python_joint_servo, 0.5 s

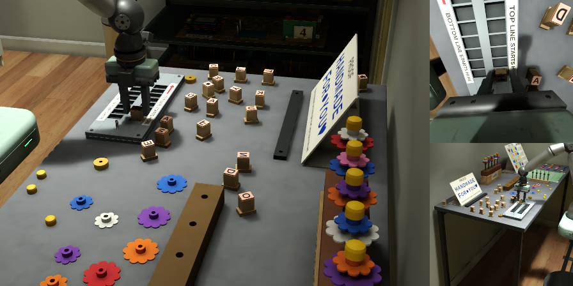R joints -29 15 -16 116 6 50 100, 455 113 45, 0 0 -100, 100 0 0, 37. Torso joints 538. Base. Camera 925 -948 668, -22 82 -53, 97 24 -3
arm.servo_j([-0.512, 0.262, -0.282, 2.024, 0.097, 0.869, 1.744])
arm.gripper.move(0.037)
torso.move(0.538)
base.move(0.000, 0.000, 0.000)

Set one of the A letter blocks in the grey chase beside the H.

arm.servo_j([-0.503, 0.240, -0.275, 1.987, 0.083, 0.928, 1.684])
